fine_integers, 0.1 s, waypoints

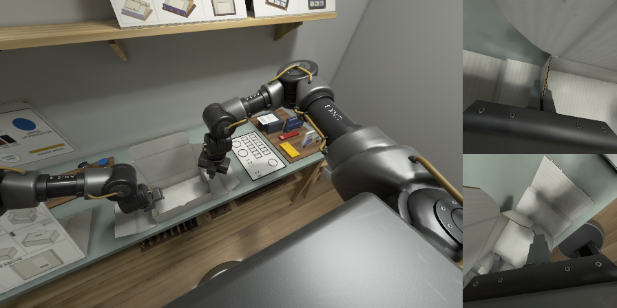R 484 -113 110, 15 14 -98, -59 -78 -20, 0. L 536 148 20, 46 1 -89, 2 -100 0, 2. Base. Head -25 48. Camera 117 -33 651, 61 -28 -74, -42 -91 0
48418,-11310,11001,-28079,9405,-1418,0,53577,14771,1994,-30460,-332,-7453,238,0,0,0,-4336,8410

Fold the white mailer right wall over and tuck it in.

51313,-16587,10726,-29262,2866,-3061,0,53876,14839,961,-30513,-308,-7204,0,1,-1,-1,-4336,8410
